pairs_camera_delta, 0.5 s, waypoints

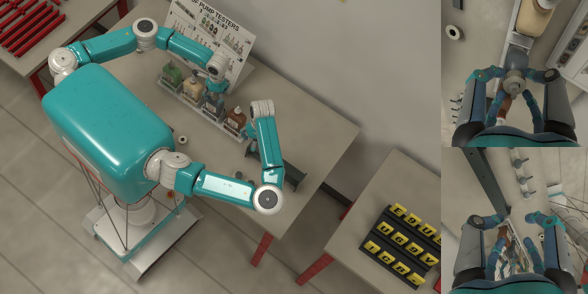R 125 -26 1691, -4 41 91, -97 -24 7, 50, tips 0 -32 123, 32 0 123, 0 32 123, -32 0 123. L -20 -211 1902, -5 42 91, -42 -83 36, 45, tips 0 29 123, 29 0 123, 0 -30 123, -29 0 123. Base. Camera 1796, 4 -42 -91

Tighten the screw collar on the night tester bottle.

R: position x=+0 y=+0 z=+0 grip=+1 thumb thumb_x=+0 thumb_y=+0 thumb_z=+0 index index_x=+0 index_y=+0 index_z=+0 middle middle_x=+0 middle_y=+0 middle_z=+0 ring ring_x=-1 ring_y=+0 ring_z=+0 | L: position x=+0 y=+0 z=+1 rotation rx=+0.9 ry=-8.2 rz=-17.6 thumb thumb_x=+0 thumb_y=+0 thumb_z=+0 index index_x=+0 index_y=+0 index_z=+0 middle middle_x=+0 middle_y=+0 middle_z=+0 ring ring_x=+0 ring_y=+0 ring_z=+0 | base forward=+0 left=+0 turn_left=+0.0
